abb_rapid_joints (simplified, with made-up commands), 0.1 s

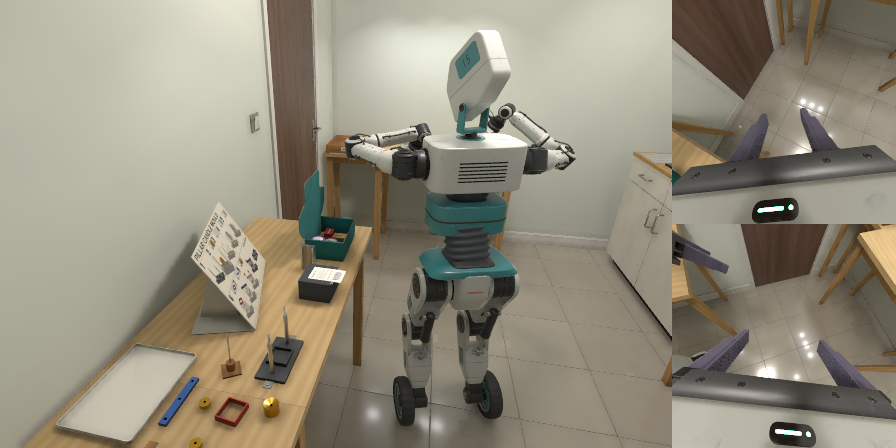R joints 71 53 -43 110 85 -89 7, 514 -189 293, 40 40 -82, 71 -71 0, 128. L joints 89 30 -80 115 58 -103 93, 515 124 221, 55 15 -82, 26 -97 0, 60. Torso joints 365. Base. Camera -1335 599 810, 90 -7 -42, -8 -100 -1
T_ROB_R: MoveAbsJ [71.0,52.6,-42.6,110.2,85.3,-89.4,6.5], v10, fine, tool0;
T_ROB_R: g_MoveTo 128.0;
T_ROB_L: MoveAbsJ [88.8,30.3,-80.2,115.5,57.6,-103.0,93.4], v10, fine, tool0;
T_ROB_L: g_MoveTo 60.3;
Set_torso [364.9];
Set_base [0.0,0.0,0.0];

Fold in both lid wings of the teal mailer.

T_ROB_R: MoveAbsJ [71.0,52.6,-42.5,110.4,85.2,-89.4,6.6], v400, fine, tool0;
T_ROB_L: MoveAbsJ [88.8,30.2,-80.2,115.5,57.6,-103.1,93.4], v400, fine, tool0;
Set_base [0.0,0.0,6.8];
